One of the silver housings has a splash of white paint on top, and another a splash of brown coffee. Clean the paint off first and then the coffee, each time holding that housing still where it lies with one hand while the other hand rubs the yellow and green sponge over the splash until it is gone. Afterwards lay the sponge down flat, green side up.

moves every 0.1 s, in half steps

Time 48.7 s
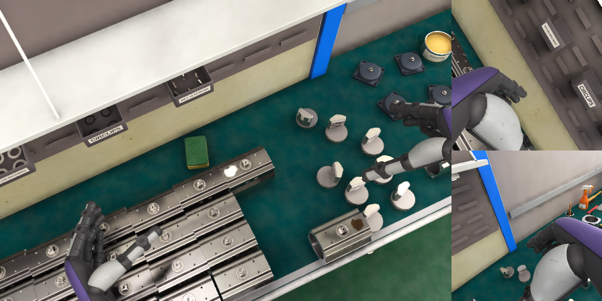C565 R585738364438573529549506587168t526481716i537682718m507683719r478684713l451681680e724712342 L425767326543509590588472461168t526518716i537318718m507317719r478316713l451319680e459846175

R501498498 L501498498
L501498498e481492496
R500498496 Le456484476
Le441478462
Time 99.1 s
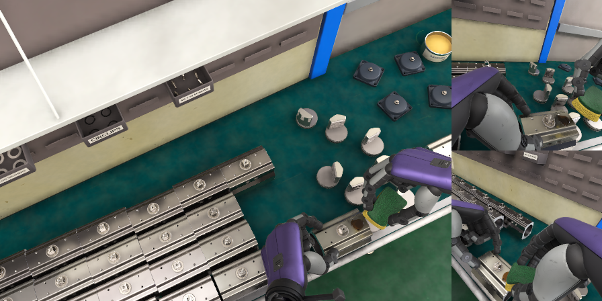C565 R592784337470592475429495570042t526544719i542612720m511614720r483571613l462569602e761732314 L555803322565570529542499409033t527460718i527377720m511424630r483429615l463432604e417781217

Lt499489500
L502512497t500494500i500506500
Lt500500499i500509499
hold
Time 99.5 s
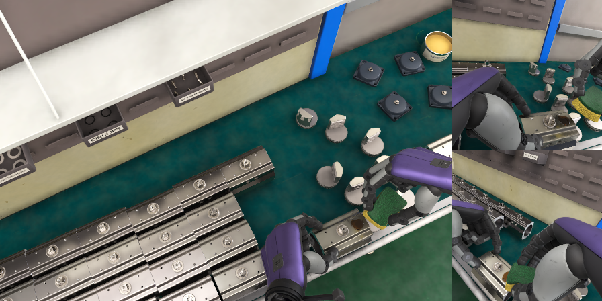C565 R591784337470592475429495570042t526544719i542612720m511614720r483571613l462569602e761732314 L555803322565570529542499409032t527459718i527378720m511424630r483429615l463432604e417781217

Lt499499499i499509499
L505510496t499496499i499504499
Lt499492499i499507498m500500497r500500498l500500498
L506512494i500508498m500501494r500500495l500500495
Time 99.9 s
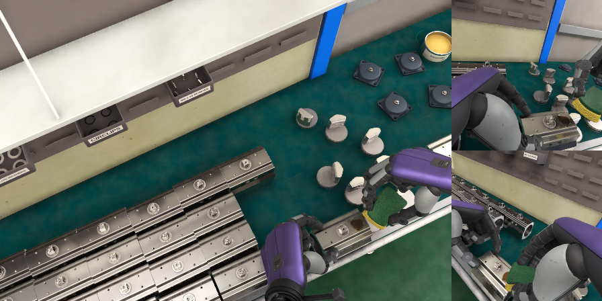C565 R591784337470592475429495570042t526544719i542612720m511614720r483571613l462569602e761732314 L555803322565570529542499409033t527460718i527379720m511423628r483429614l463431603e417781217

Lm500501494l501500495
Lm500500494r500500495l501499496
L505510496m500500494r500499495l501499496
hold
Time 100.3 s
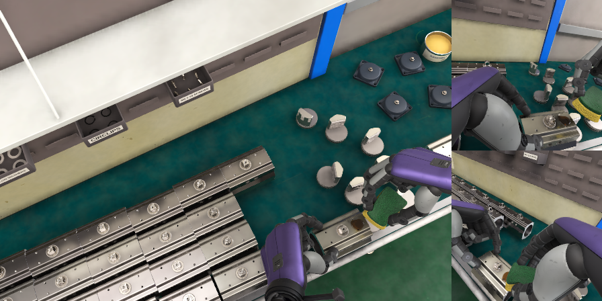C565 R591784337470592475429495570042t526544719i542612720m511614720r483571613l462569602e761732314 L555803322565570529542499409032t527459718i527379720m511424620r483429607l463430597e417781217

Lm500499495r499499496l500499496
hold
Lr499498497l500499498
hold
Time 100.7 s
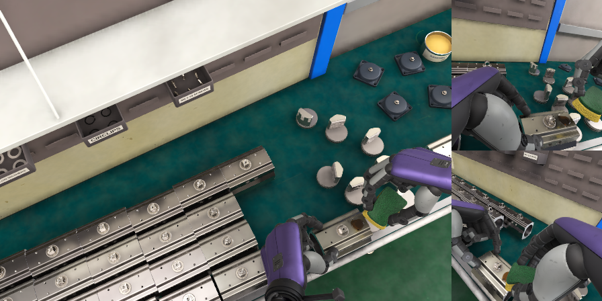C565 R591784337470592475429495570042t526544719i542612720m511614720r483571613l462569602e761732314 L555803322565570529542499409033t527459718i527379720m511423616r483428604l462429594e417781217

R497502498
R488506498
R472514496 L505512496
R459524495
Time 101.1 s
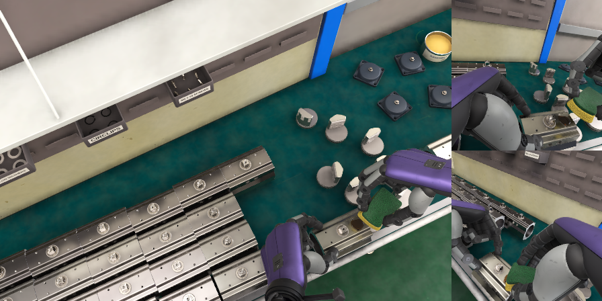C565 R587787337470592475429496570042t526544719i542612720m511614720r483571613l462569602e758732317 L555803322565570529542499409033t527459718i527378720m511423616r482427603l462429594e417781217

R457530494e447496558
R468532496e455500544
R483526497
R495522497
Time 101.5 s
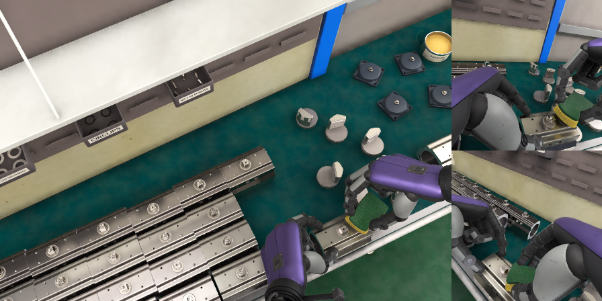C565 R581793337470592474428496570042t526544719i542612720m511614720r483571613l462569602e752732324 L555803322565570529542499409033t527459718i527379720m511423616r482427603l462429594e417781217

R501520498
R501518498
R501516498
R501512498
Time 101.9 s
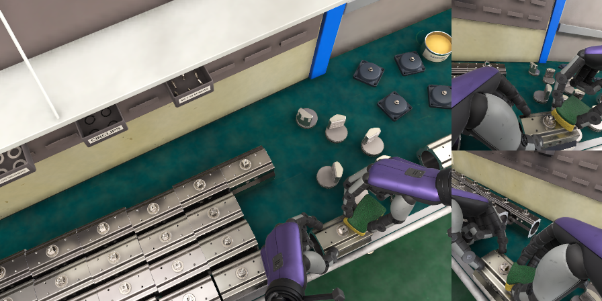C565 R581797337470592475429496570042t526544719i542612720m511614720r483571613l462569602e752734324 L555803322565570529542499409033t527459718i527379720m511423616r482427603l462429594e417781217

R503506499
hold
R501502498
hold
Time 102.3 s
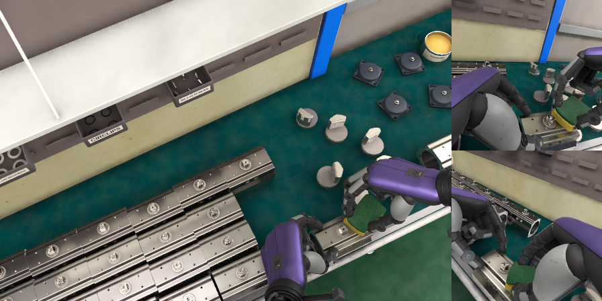C565 R581798337469592475429495570042t526544719i542612720m511614720r483571613l462569602e752734324 L555803322565570529542499409033t527459718i527379720m511423616r482427603l462429594e417781217

hold
hold
hold
hold
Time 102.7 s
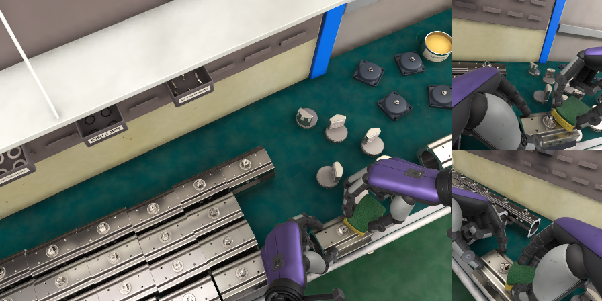C565 R581798337470592475429495570042t526544719i542612720m511614720r483571613l462569602e752734324 L555803322565570529542499409033t527459718i527379720m511423616r482427603l462429594e417781217

hold
hold
R498500503
R498498508
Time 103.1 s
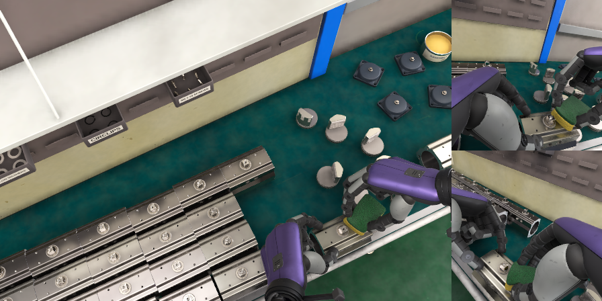C565 R581798337470592475429495570042t526544719i542612720m511614720r483571613l462569602e752734324 L555803322565570529542499409033t527459718i527379720m511423616r482427603l462429594e417781217

R502498505
R504500500
R508500491
R509500484
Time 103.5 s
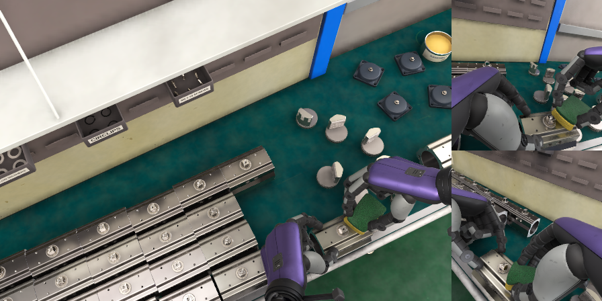C565 R582798337470592475429495570042t526544719i542612720m511614720r483571613l462569602e753734323 L555803322565570529542499409033t527459718i527379720m511423616r482427603l462429594e417781217

R508500482
R503500486
R497500498
R491500511
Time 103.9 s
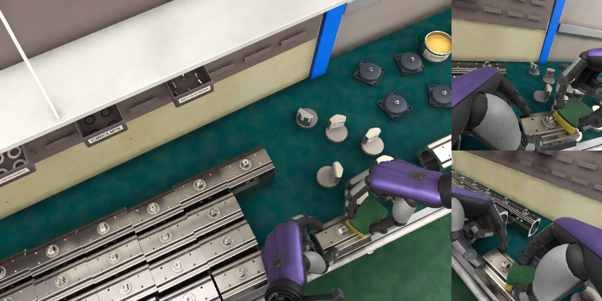C565 R582798336469592475429495570042t526544719i542612720m511614720r483571613l462569602e753734323 L555803322565570529542499409033t527459718i527379720m511423616r482427603l462429594e417781217

R490500517
R494500519
R500500512
R505500498
